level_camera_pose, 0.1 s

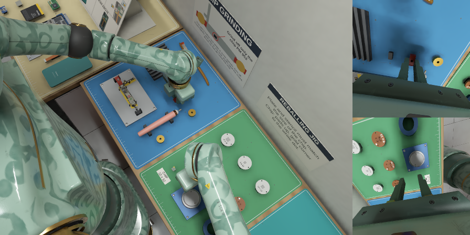R 83 873 166, 1 100 0, -84 1 -54, 34. L 34 965 456, -1 100 0, 54 0 -84, 14. Base. Camera 990, 3 93 37, 100 -3 0
R521718291501600500416501446034 L509741364499600500554500416014 B500500500

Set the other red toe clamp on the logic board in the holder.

L508738364499600500554500416009
